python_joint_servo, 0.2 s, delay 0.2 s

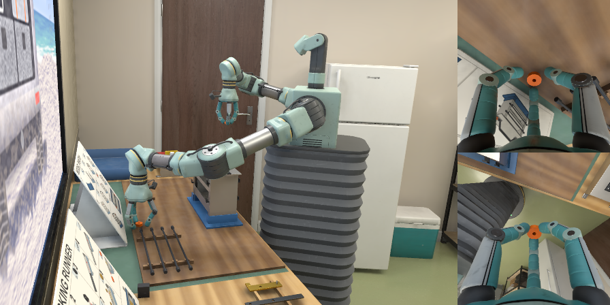R joints 98 36 -73 119 157 -135 -152, 402 -149 328, 0 -1 -100, 31 -95 1, 19, tips 0 -16 147, 16 9 146, -16 9 146. L joints 61 36 -58 56 96 -105 63, 599 372 24, 1 0 -100, -96 -27 -1, 41, tips 0 29 147, 24 -14 147, -25 -14 147. Torso joints 452. Base. Camera 33 1593 611, 19 -95 -23, -98 -21 4
right.servo_j([1.714, 0.632, -1.266, 2.069, 2.741, -2.357, -2.649])
right.gripper.move(0.019)
right.move_thumb(0.000, -0.016, 0.147)
right.move_index(0.016, 0.009, 0.146)
right.move_middle(-0.016, 0.009, 0.146)
left.servo_j([1.057, 0.632, -1.017, 0.982, 1.679, -1.833, 1.095])
left.gripper.move(0.041)
left.move_thumb(0.000, 0.029, 0.147)
left.move_index(0.024, -0.014, 0.147)
left.move_middle(-0.025, -0.014, 0.147)
torso.move(0.452)
base.move(0.000, 0.000, 0.000)

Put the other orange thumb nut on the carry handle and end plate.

right.servo_j([1.714, 0.631, -1.267, 2.068, 2.741, -2.357, -2.649])
right.gripper.move(0.004)
right.move_thumb(0.001, -0.009, 0.143)
right.move_index(0.005, 0.003, 0.141)
right.move_middle(-0.005, 0.004, 0.141)
left.servo_j([1.056, 0.630, -1.018, 0.977, 1.677, -1.832, 1.092])
left.gripper.move(0.027)
left.move_thumb(0.000, 0.021, 0.147)
left.move_index(0.018, -0.011, 0.147)
left.move_middle(-0.017, -0.010, 0.147)
